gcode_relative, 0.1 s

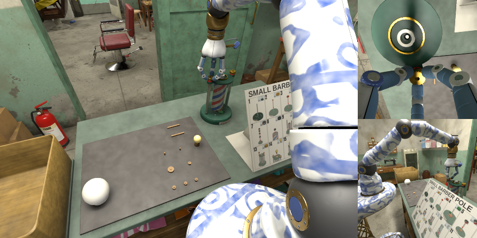R 563 -285 231, -1 0 -100, -62 78 0, 18, tips 0 -15 145, 13 8 146, -17 10 146. Base. Camera 103 212 589, 61 -44 -66, -59 -80 -1

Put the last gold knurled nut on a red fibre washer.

G91 G1 X0.0 Y0.0 Z0.0 A0.0 B0.0 C-5.5 S2.5
